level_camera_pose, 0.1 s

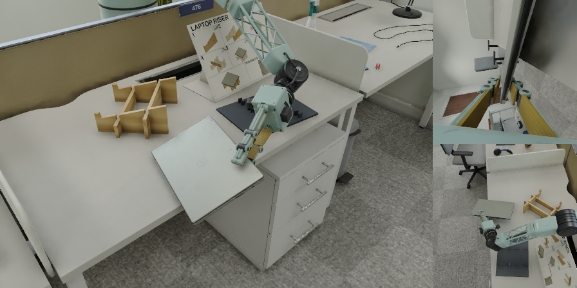R 73 636 756, -48 34 -81, 33 92 19, 28. Camera 718, 0 61 79, 100 0 0
R518659439452534419533592519028

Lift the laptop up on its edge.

R518658439452533419533593518027
